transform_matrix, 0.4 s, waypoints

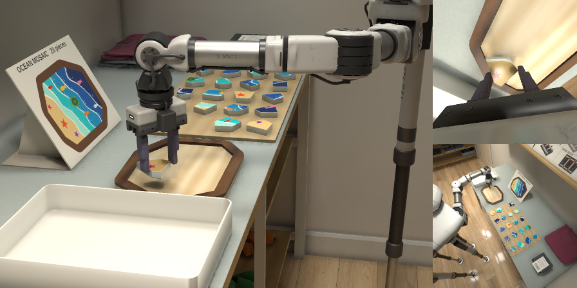R 818 210 67, 0 -1 -100, -90 -44 0, 55. Base. Camera 939 1526 626, -16 -91 -37, -98 18 -2
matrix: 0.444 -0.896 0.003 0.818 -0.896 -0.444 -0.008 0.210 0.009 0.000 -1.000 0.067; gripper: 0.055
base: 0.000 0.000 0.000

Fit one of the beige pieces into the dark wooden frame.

matrix: 0.496 -0.868 0.005 0.823 -0.868 -0.496 -0.009 0.221 0.010 0.000 -1.000 0.063; gripper: 0.047
